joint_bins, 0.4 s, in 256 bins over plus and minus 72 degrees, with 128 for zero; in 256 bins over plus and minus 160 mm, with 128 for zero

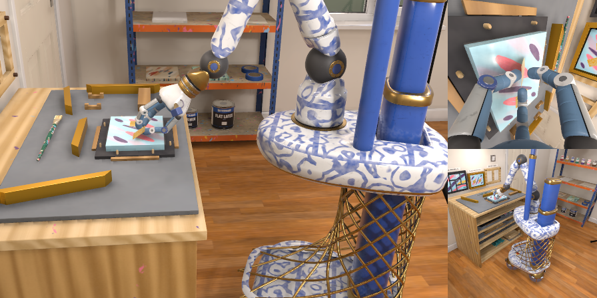R joints -35 22 -5 134 20 -23 21, 511 220 863, 69 22 -69, 73 -27 63, 24, tips 0 -10 147, 15 9 146, -28 16 147. Torso joints 460. Base. Camera 66 1368 1391, 18 -88 -43, -98 -21 3

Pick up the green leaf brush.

127 125 128 132 129 127 128 49 128 128 128 130 129 129 128 128 128 128 128 128 128
